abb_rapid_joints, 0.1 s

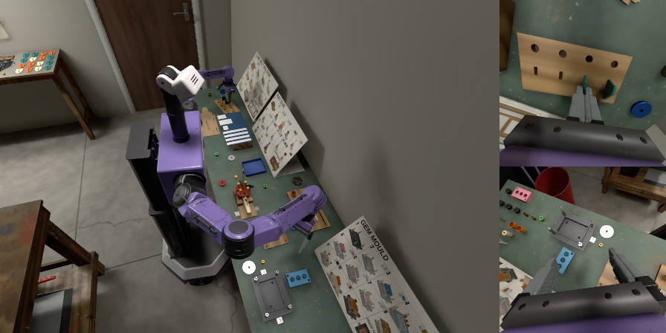R joints 131 55 43 98 -22 -141 41, 433 -407 205, -40 -40 -83, -70 72 0, 94. L joints 92 101 74 70 -58 -91 20, 311 728 52, 0 0 -100, -40 91 0, 4. Torso joints 729. Base. Camera 177 -778 1171, 13 62 -78, 99 -16 4
T_ROB_R: MoveAbsJ [130.8,54.9,42.9,98.2,-22.3,-141.0,41.5], vmax, fine, tool0;
T_ROB_R: g_MoveTo 93.9;
T_ROB_L: MoveAbsJ [91.6,100.6,74.2,70.5,-58.4,-91.1,20.2], vmax, fine, tool0;
T_ROB_L: g_MoveTo 3.7;
Set_torso [729.3];
Set_base [0.0,0.0,0.0];

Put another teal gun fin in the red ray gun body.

T_ROB_R: MoveAbsJ [130.8,54.9,42.9,98.2,-22.4,-141.0,41.5], vmax, fine, tool0;
T_ROB_L: MoveAbsJ [92.2,101.3,76.2,71.2,-58.4,-94.1,21.7], vmax, fine, tool0;
T_ROB_L: g_MoveTo 0.0;
